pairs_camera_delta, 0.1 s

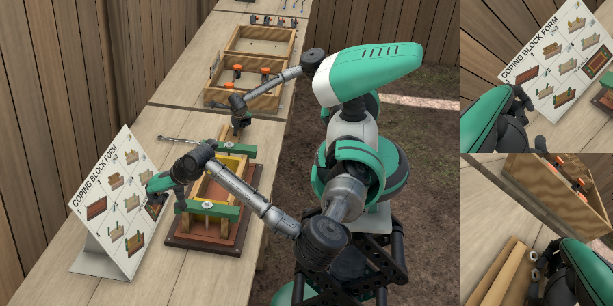R 31 -86 2157, -2 83 56, 20 -54 81, 14, tips 17 26 107, 17 68 108, 6 44 74, -10 40 66, -21 39 60. L -163 138 1340, -2 83 56, 90 26 -35, 25, tips 16 -19 106, 17 -75 108, 6 -43 74, -9 -40 66, -21 -39 59. Base. Camera 1148, 3 -83 -56

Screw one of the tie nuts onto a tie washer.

R: position x=+0 y=+0 z=+0 grip=-6 thumb thumb_x=+0 thumb_y=+5 thumb_z=+0 index index_x=+0 index_y=-5 index_z=+0 middle middle_x=+0 middle_y=+0 middle_z=+0 ring ring_x=+0 ring_y=+0 ring_z=+0 little little_x=+0 little_y=+0 little_z=+0 | L: position x=+0 y=+0 z=+0 thumb thumb_x=+0 thumb_y=+0 thumb_z=+0 middle middle_x=+0 middle_y=+0 middle_z=+0 ring ring_x=+0 ring_y=+0 ring_z=+0 little little_x=+0 little_y=+0 little_z=+0 | base forward=+0 left=+0 turn_left=+0.0
